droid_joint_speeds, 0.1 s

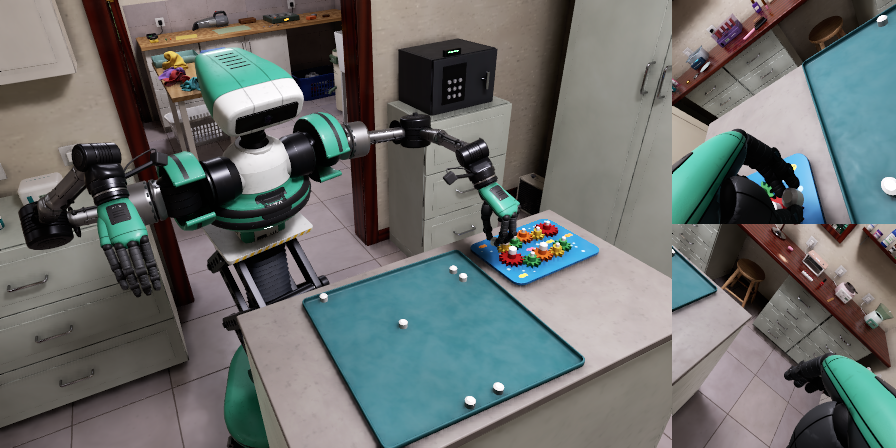R joints 105 100 -51 126 -84 95 -149, 359 -381 1148, 0 0 -100, 100 -8 0, 96, tips 15 -12 123, 21 106 124, 4 106 125, -13 107 122, -28 104 102. L joints 70 81 -52 105 72 -66 27, 540 398 969, 0 0 -100, -100 -4 0, 13, tips 16 -30 125, 25 -58 126, 7 -59 125, -10 -41 58, -22 -41 52. Torso joints 212. Base. Camera 1177 -467 1665, -72 45 -52, 57 82 -7

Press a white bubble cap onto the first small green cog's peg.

[0.00, 0.00, 0.00, 0.00, 0.00, 0.00, 0.00, 0.00, 0.000, 0.000, 0.000, 0.000, 0.000, 0.000, 0.000, 0.000, 0.000, 0.000, 0.000, 0.000, 0.000, 0.000, 0.000, -0.16, 0.36, 0.01, -0.29, 0.25, 0.27, -0.23, 1.00, 0.000, 0.000, 0.000, 0.000, 0.000, 0.000, 0.000, 0.000, 0.000, 0.000, 0.000, 0.000, 0.000, 0.000, 0.000, 0.000, 0.000, 0.000, 0.00]
